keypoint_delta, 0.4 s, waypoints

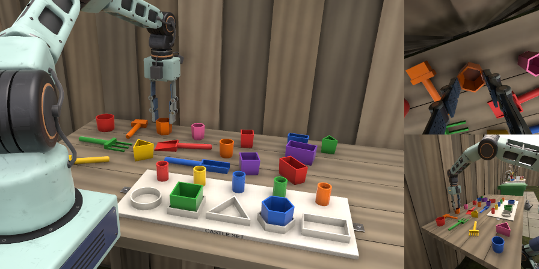R -118 381 1057, 0 100 0, 95 0 -32, 45. Base. Camera 1202, 0 39 92, 100 -1 0

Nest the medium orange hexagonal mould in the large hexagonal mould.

R500483500506499498496499501 B500500500
